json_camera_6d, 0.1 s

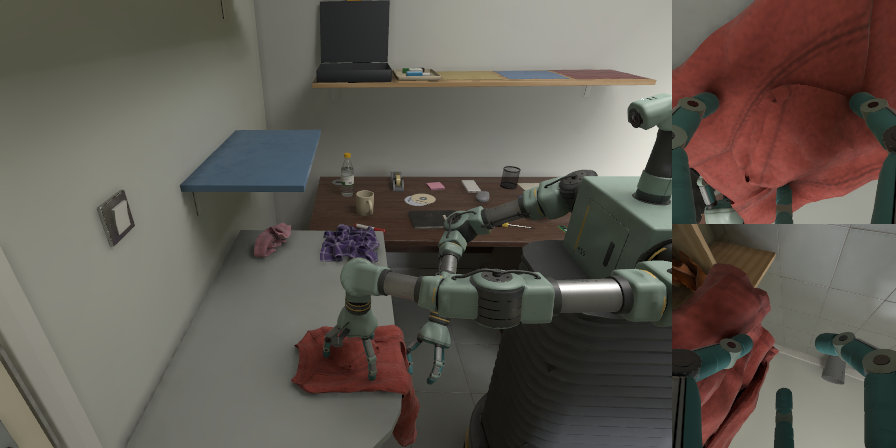R 253 430 1101, -30 93 -18, 89 21 -41, 67, tips 0 -41 147, 36 20 147, -36 21 147. L 51 323 963, 0 88 48, -100 -2 5, 130, tips 0 73 147, 63 -37 147, -63 -36 146. Base. Camera 1543, -2 -88 -48
{"right": {"position": [0.253, 0.430, 1.101], "rotation": [0.342, 0.287, 0.895, 0.890, 0.208, -0.406], "gripper": 0.067, "thumb": [0.000, -0.041, 0.147], "index": [0.036, 0.020, 0.147], "middle": [-0.036, 0.021, 0.147]}, "left": {"position": [0.051, 0.323, 0.963], "rotation": [-0.054, 0.478, -0.877, -0.999, -0.025, 0.048], "gripper": 0.130, "thumb": [0.000, 0.073, 0.147], "index": [0.063, -0.037, 0.147], "middle": [-0.063, -0.036, 0.146]}, "base": [0.000, 0.000, 0.000]}

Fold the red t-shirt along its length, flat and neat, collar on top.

{"right": {"position": [0.277, 0.411, 1.122], "rotation": [0.462, 0.343, 0.818, 0.833, 0.149, -0.533], "gripper": 0.067, "thumb": [0.000, -0.041, 0.147], "index": [0.037, 0.021, 0.147], "middle": [-0.036, 0.021, 0.146]}, "left": {"position": [0.050, 0.324, 0.964], "rotation": [-0.053, 0.477, -0.877, -0.999, -0.028, 0.045], "gripper": 0.128, "thumb": [0.000, 0.073, 0.147], "index": [0.061, -0.036, 0.147], "middle": [-0.062, -0.034, 0.147]}, "base": [0.000, 0.000, 0.000]}
